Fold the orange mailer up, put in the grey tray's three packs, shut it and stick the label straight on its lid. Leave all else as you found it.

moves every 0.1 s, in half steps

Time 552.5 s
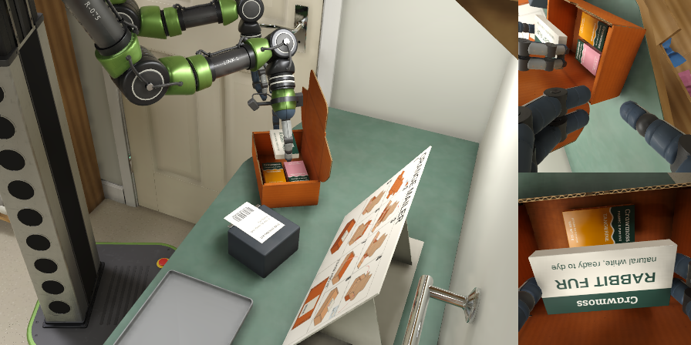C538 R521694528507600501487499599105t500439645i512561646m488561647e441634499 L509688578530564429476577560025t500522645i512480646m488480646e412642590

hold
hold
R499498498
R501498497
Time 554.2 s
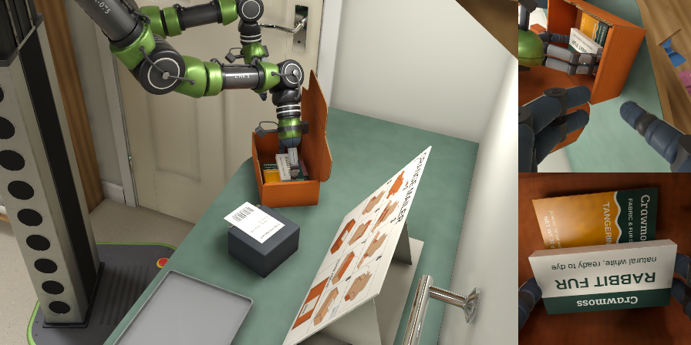C538 R526714528507600502487499599105t500439645i512561646m488561647e449629503 L509688578530564430476577560025t500522645i512480646m488480646e412642590

hold
hold
Rt500509501i500492501m500493501 L528500506t500496500i500503500m500503500
Rt500503501i500497501m500498501 L556500514t500495500i500504500m500509500
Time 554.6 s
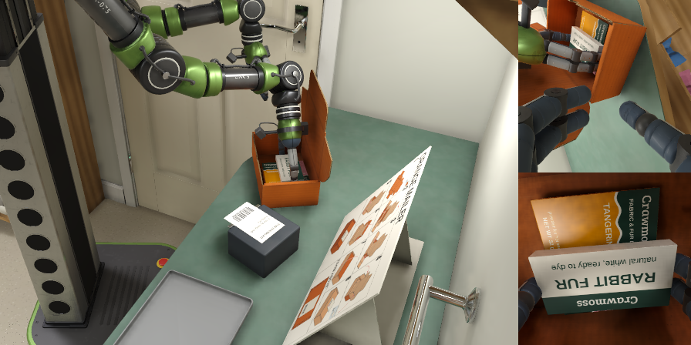C538 R526715528507600502487499599106t500439645i512561646m488561647e449629503 L512688578530564429476577560023t500520645i512481646m488481646e413642591

Rt500499500i500501500m500501500 L581498520t500495500m500504500
Rt500498500i500502500m500502500 L588500519t500495500i500504500m500504500
Rt500497500i500503500m500503500 L589500512500500500500t500495500i500504500m500504500
Rt500496500i500504500m500504500 L588502506i500504500
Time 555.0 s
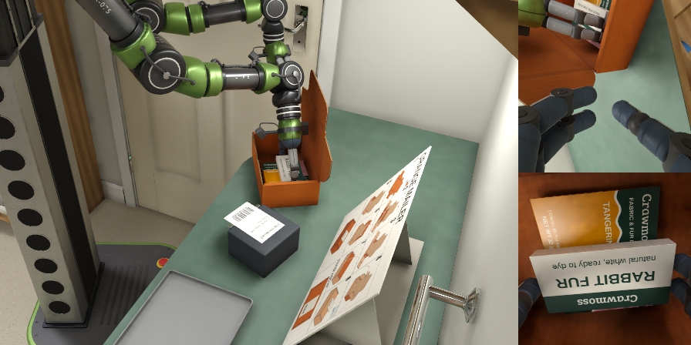C538 R526715528507600502487499599110t500437645i512564646m488564647e449629503 L525689581529564429476577559013t500515645i512485646m488486646e428640594

R497498499t500488500i500508501m500510500 L586504498t500499500i500501500m500501500
Rt500491501i500508501 L581504493t500496498i500503499m500502499
R495500498502500490500t500493500i500506500 L556502492t500499500i500502500m500501500
R487502497504498480500 Lt500497499m500502500
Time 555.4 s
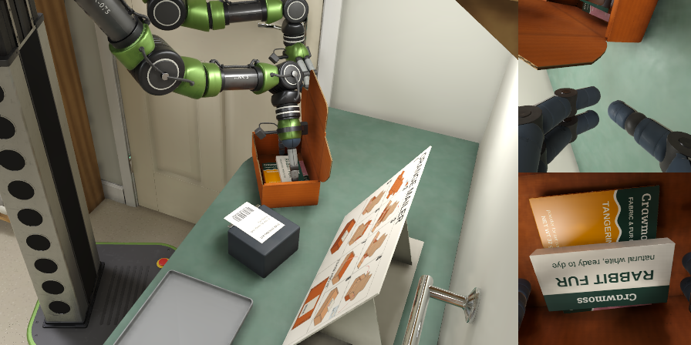C538 R526715528510600502487499599126t500426645i512573647m488574646e449630503 L540690581529564429476577559006t500512645i512488646m488489646e442635595

R478506495505498471500t500499500i500501500 L505498497t500494498i500504499m500505499
R473506495508498462500 Lt500491496i500506497m500507497
R472508494508500458500 Lt500502501i500500501m500499500
R472508494508500458500
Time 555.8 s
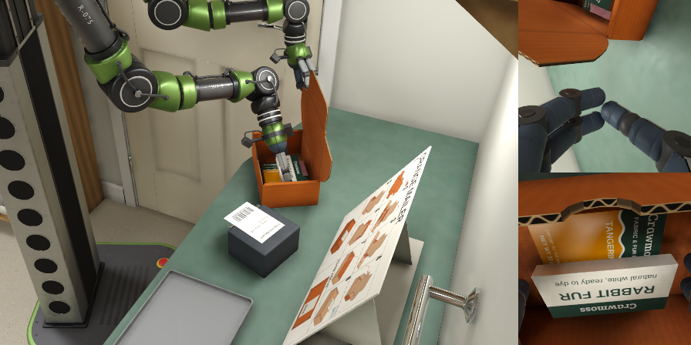C538 R522716527531595507486498599126t500425645i512574647m488574647e435637496 L540689581530564429476577559000t500507643i512491645m488492645e443635595

R478510495507500465500 L499500498
R485514496507498474500 Lm500498501
R492516497 Lm500499501
R495518498
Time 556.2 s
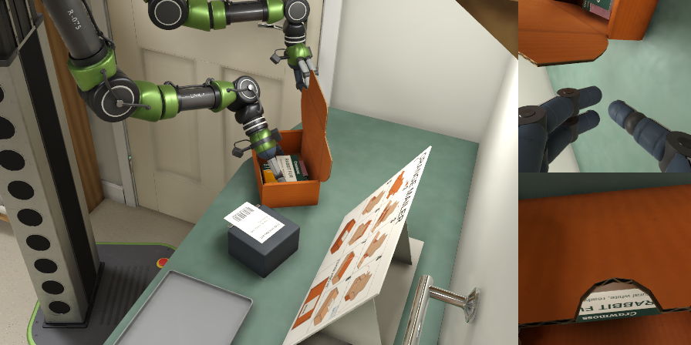C538 R520718527544589510485496599126t500425645i512574647m488574647e426640491 L540690581530564429476577559006t500512645i512489647m488489646e443635595

R497520499
R497520499
hold
R496512497500500500500
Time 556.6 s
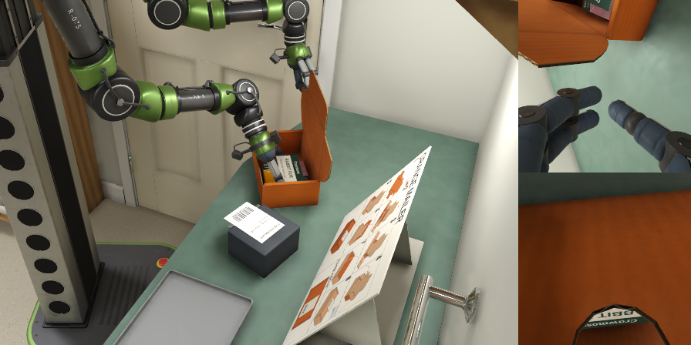C538 R520720527545589510485496599126t500424645i512574647m488574647e427639492 L540690581530564429476577559006t500512645i512489647m488489647e443635595

hold
Rt500502501i500499500
hold
L500498496
R496516497 L505498475
R496520497 L511500450
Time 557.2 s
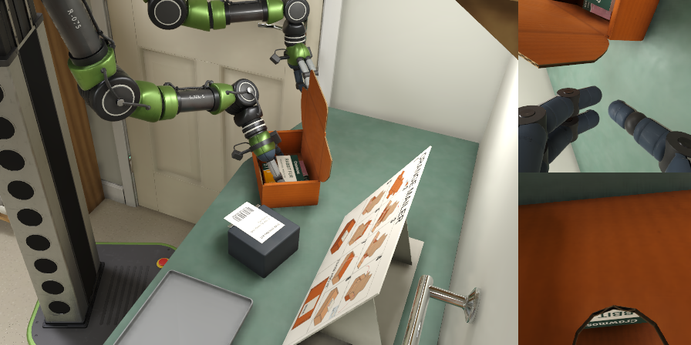C538 R520720527545589510485496599126t500424645i512575646m488574647e427639492 L540690580530564429476577559006t500512645i512489647m488489647e443635595

Rt500503501i500498501 L515500432
L514500428
L497500448
L472498471
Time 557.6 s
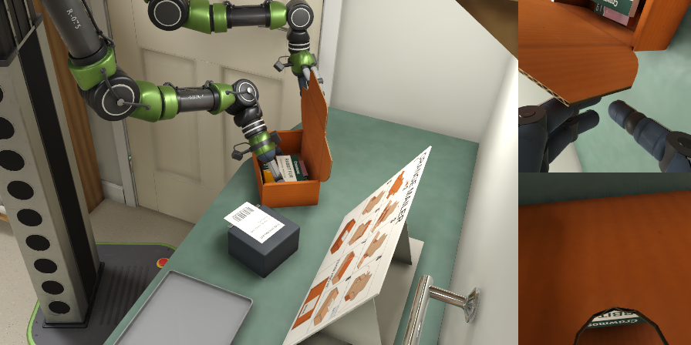C538 R520720527545589510485496599126t500424645i512575646m488574647e427639492 L542690569530564429476577560006t500512645i512489647m488489647e445634592

L453498490497500499500
Rt500504502i500497502 L444498494495498498500
L444498490489498496500
L446500482484500495500
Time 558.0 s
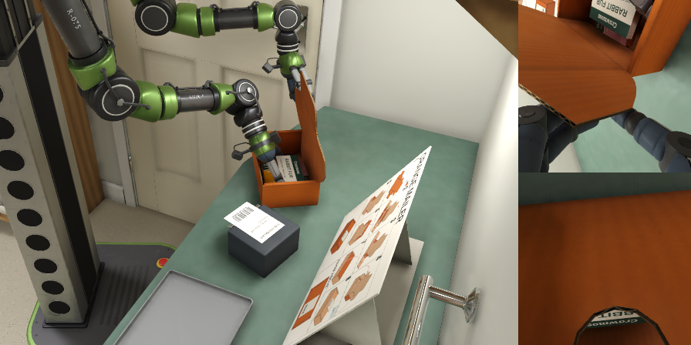C538 R520720527545589510485496599126t500424645i512575646m488574647e427639492 L534689567531562428476578557006t500512645i512489647m488489647e435638591

L450500471480500492500
Ri500497501 L454502467480500492500i500499500
Rt500505502 L466502472486500494500
Ri500496501 Li500498500
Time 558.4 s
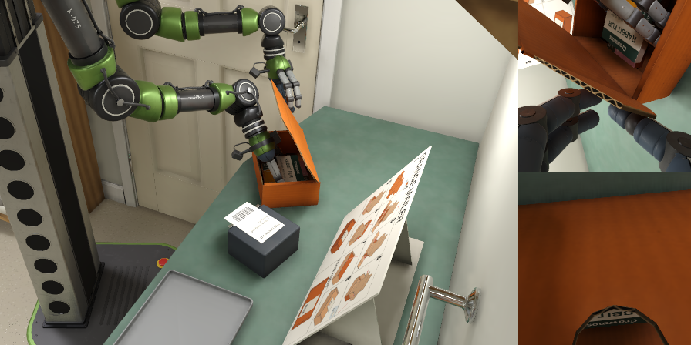C538 R520720527545589510485496599126t500424645i512575646m488574647e427639492 L527689562534553422480585549006t500512645i512490646m488489647e425640591

hold
L498502496498500501500
Rt500506502 Lt500501501
hold
R496522497i500495502 L497504504491492509500
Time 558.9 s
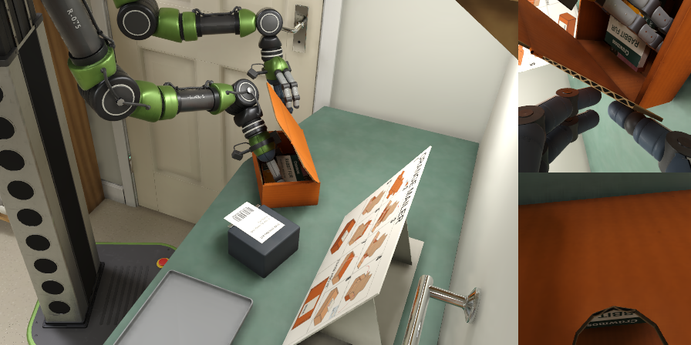C538 R520720527545589510485496599126t500424645i512575646m488574647e427639492 L526689562534552421480586547006t500512645i512488646m488489647e425640591

R496526497t500506503 L496508511484484517500
L496510515480478523500
Rt500507503i500494503 L495512518478476524500
L494514519477474525500t500504501
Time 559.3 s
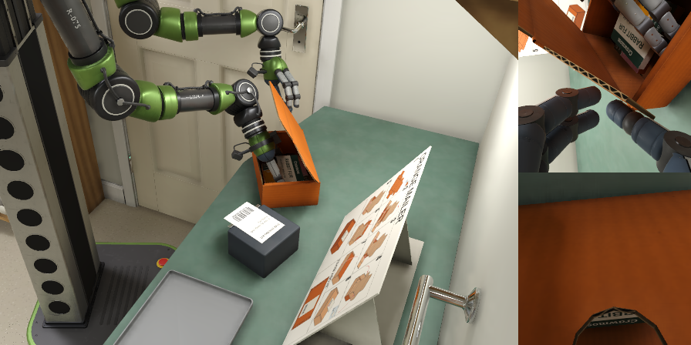C538 R520720527545589510485496599126t500424645i512575646m488574647e427639492 L526690564538547420466587536005t500510645i512488646m488489647e426640592

L494514519477474525500
Rt500507503i500493503 L494514519478474527500t500505501
L493514517478474524500
L488520508481478516500
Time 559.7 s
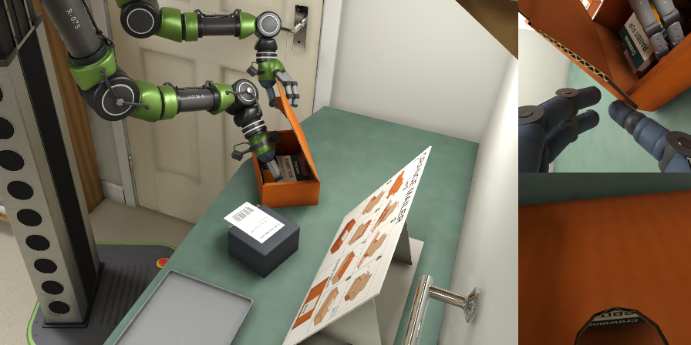C538 R520720527545589510485496599126t500424645i512575646m488574647e427639492 L525692567543542420452585519007t500512646i512488646m488489647e426640593

L479526495486486507500
Rt500508503i500493503 L475528481495494494500
Ri500492503 L475528472504502485500t500504501
L484520477
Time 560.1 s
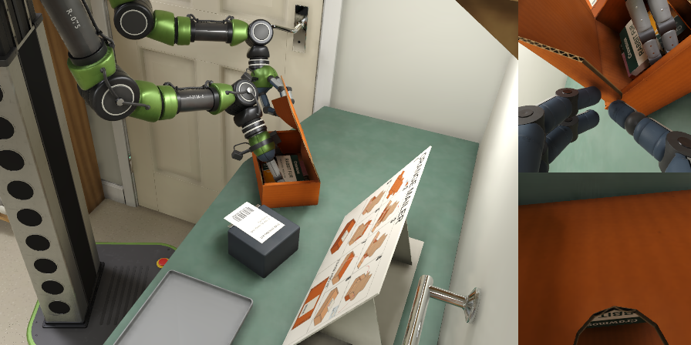C538 R520720527545589510485496599126t500424645i512575646m488574647e427639492 L521696565549538421450586510008t500513646i512487647m488489647e420641592

Lt500502500i500502500
Lt500498500
Rt500509503 L502502495502502499500i500505499
Li500506499
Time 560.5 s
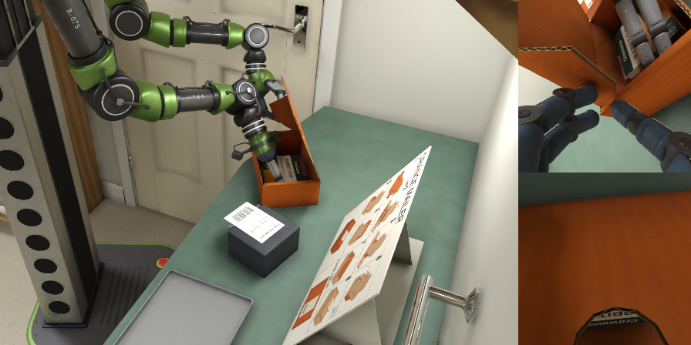C538 R520720527545589510485496599126t500424645i512575646m488574647e427639492 L520697564549537421452587511010t500514646i512486647m488489647e419641592

Ri500491503
Rt500509504 Li500506499
L502500495501502497500
Rt500510504 L503498487505512487500
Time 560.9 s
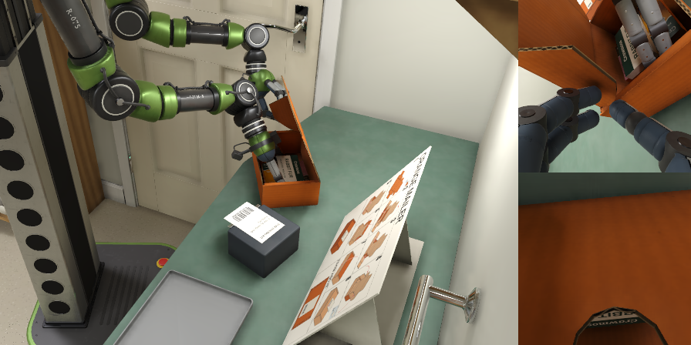C538 R520720527545589510485496599126t500424645i512575646m488574647e427639492 L520697564549537421453587512007t500513646i512489647m488489647e419641592

Ri500490503 L505492478508522476500
L506484468513528467500i500503499
L508478462514530464500i500502499
L511474459514530466500i500500499
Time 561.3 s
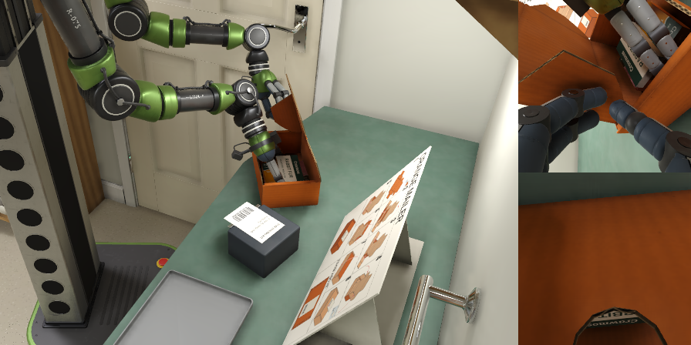C538 R520720527545589510485497599126t500424645i512575646m488574647e427639492 L521694559543534416473593524005t500513646i512494645m488489647e418641591

Ri500489504 L514470457514526469500i500498500
Rt500511504 L523470455510518479500i500496501
L525476456i500495502
Ri500488504 L523484466m500495502
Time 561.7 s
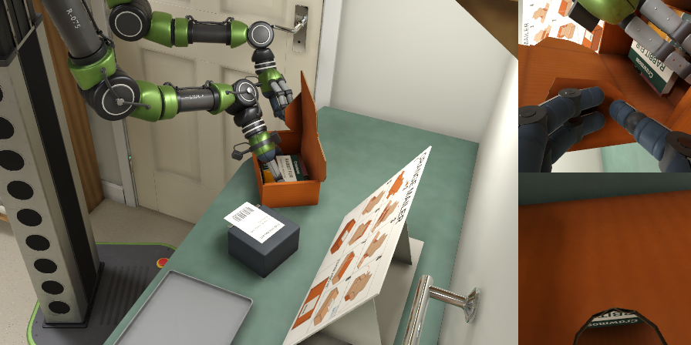C538 R520720527545589510485497599126t500424645i512575646m488574647e427639492 L524690552538534414486594531004t500513646i512490646m488494645e420641590

Lm500493503
Ri500488505
Ri500487505 Lm500492503
Rt500512504
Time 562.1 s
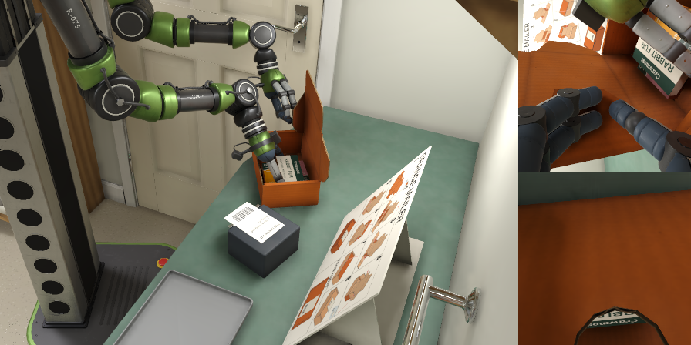C538 R520720527545589510485496599126t500424645i512575646m488574647e427639492 L525689550538534414486594531006t500513646i512489646m488491646e421641590

Lm500492502
Lm500493502
Rt500512505i500486505
Lm500495502
hold
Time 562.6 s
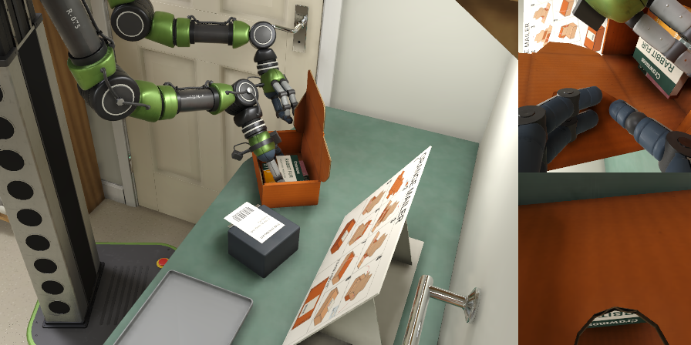C538 R520720527545589510485497599126t500424645i512575646m488574647e427639492 L525689550538534414486594531007t500513646i512489646m488488647e421641590

Ri500485505 L513502489
L526502476
L539502470
Ri500485505 L543504474m500497501
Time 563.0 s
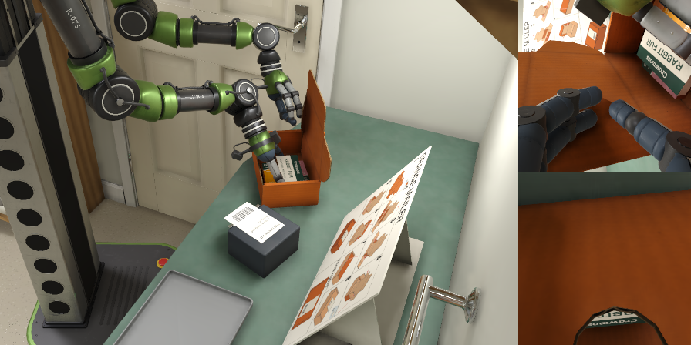C538 R520720527545589510485496599126t500424646i512575646m488574647e427639492 L528689547538534414486594531008t500513646i512489646m488486647e425640590

Rt500513504 L544504485m500498501
Ri500484505 L540504491m500499501
L529502495m500500501
Lm500501500
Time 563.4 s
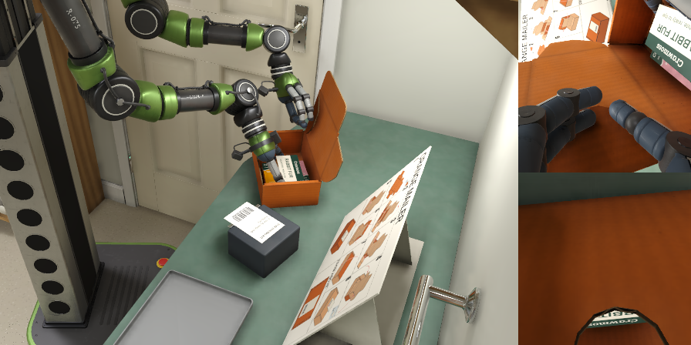C538 R520720527545589510485496599126t500424645i512575646m488574647e427639492 L535690546538534414486594531008t500513646i512489646m488486648e432639589

L506502499
R496526497i500483505 L502502499502498499500m500501500
L491502500
Rt500514505 L473502504m500502499
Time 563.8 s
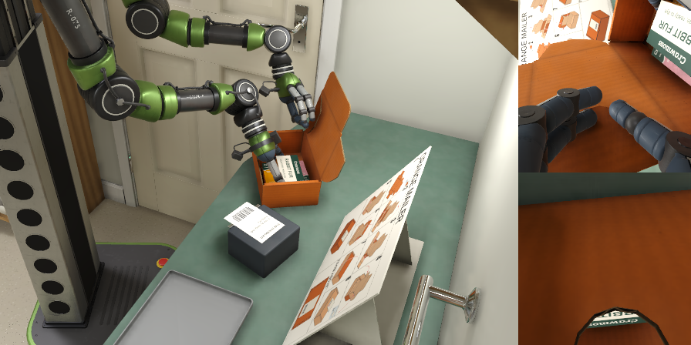C538 R520720527545589510485496599126t500424645i512575646m488574647e427639492 L535689545539534414487594531008t500513646i512489646m488487648e431639589

Ri500482505 L459502507
L452500511m500503499
L452502515m500502499
L453504521
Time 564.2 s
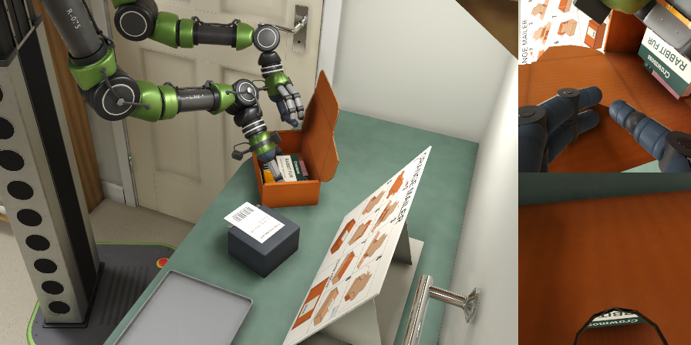C538 R520720527545589510485496599126t500424645i512575646m488574647e427639492 L527690547539535415486594532007t500513646i512489646m488489647e423641589

Ri500481506 L462504528
L475504535
L488502535
Rt500515505 L500502536
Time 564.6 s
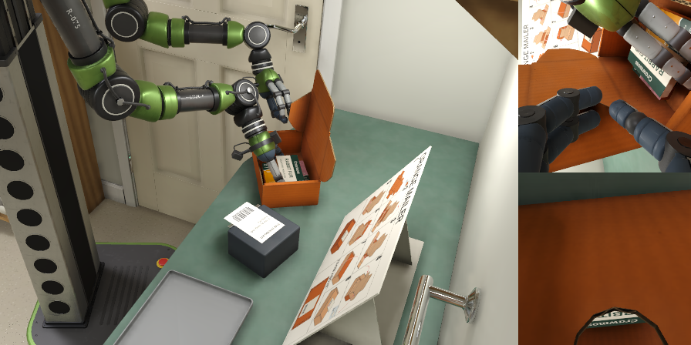C538 R520720527545589510485496599126t500424645i512575646m488574647e427639492 L521690553539534414487594532007t500513646i512489646m488489646e417641590

Ri500480506 L507502532m500499500
L512502532
L513502531
Rt500515506 L516502532
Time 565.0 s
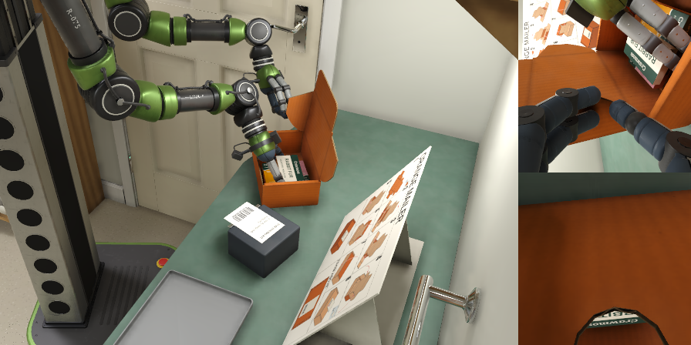C538 R520720527545589510485496599126t500424645i512575646m488574647e427639492 L522690558539534414487594532008t500513646i512488647m488489646e419641591

Ri500479507 L516502537
L516502541
L512502534
Rt500516505i500479506
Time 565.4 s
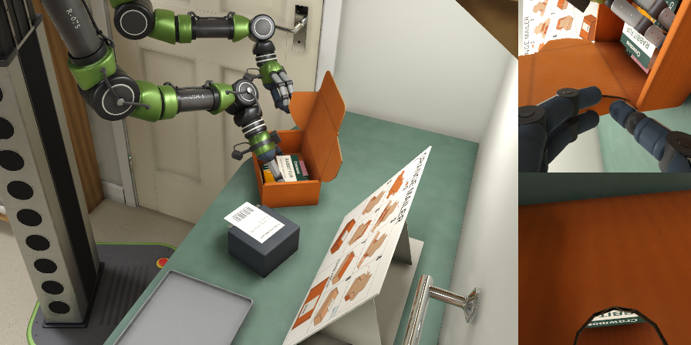C538 R520720527545589510485496599126t500424646i512575647m488574647e427639492 L525690565539534414487594531007t500513646i512489646m488489646e422641592

hold
Ri500478506
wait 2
L497500495
L490500489
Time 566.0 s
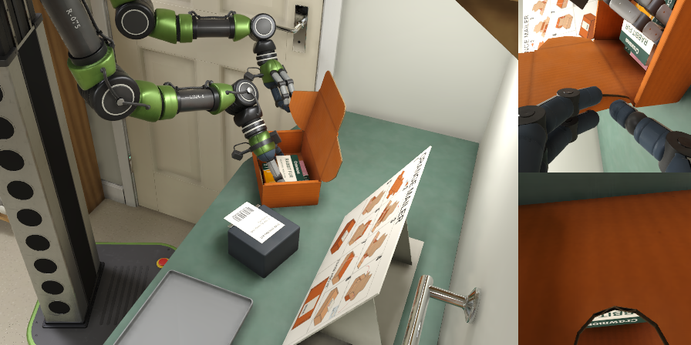C538 R520720527545589510485496599126t500424645i512575647m488574647e427639492 L525690566539534414487594532007t500513646i512489646m488489646e422641592

L484500486
Ri500477505 L481502485
L477502489
L473502495i500499500
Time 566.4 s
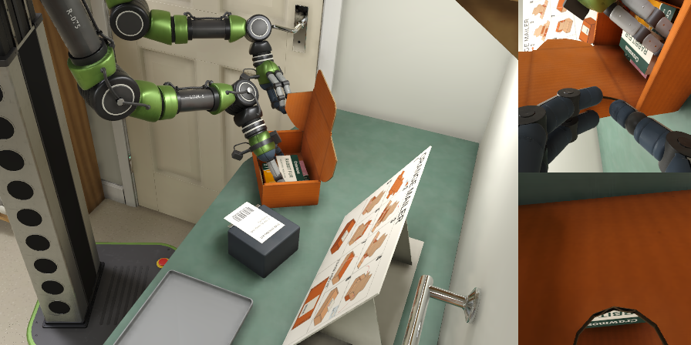C538 R520720527545589510485496599126t500424645i512575646m488574647e427639492 L521690564539534414487594532007t500513646i512489646m488489646e418641591

Rt500517505 L478500500
Ri500476506 L487500500
hold
hold
